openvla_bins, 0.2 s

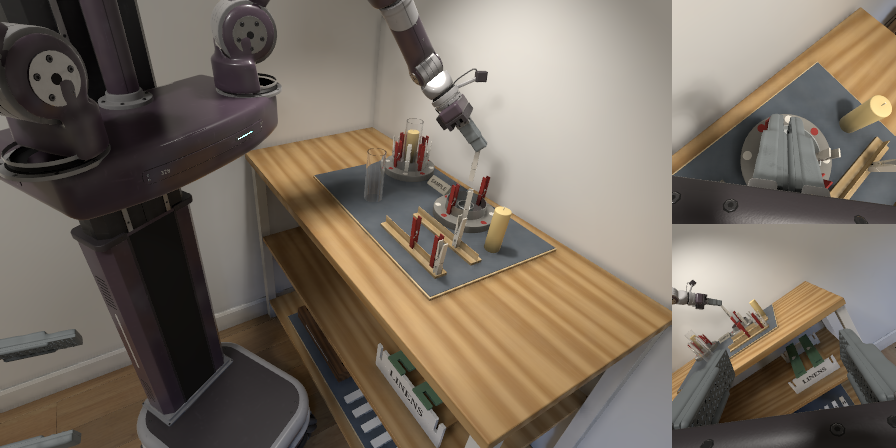R -288 173 421, 93 -13 35, 30 82 -49, 94. L 351 -195 968, 63 76 17, -40 51 -76, 5. Base. Camera 1408, 2 -82 -57

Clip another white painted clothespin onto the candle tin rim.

128 128 128 128 128 128 255 133 139 148 129 119 123 1 128 128 128
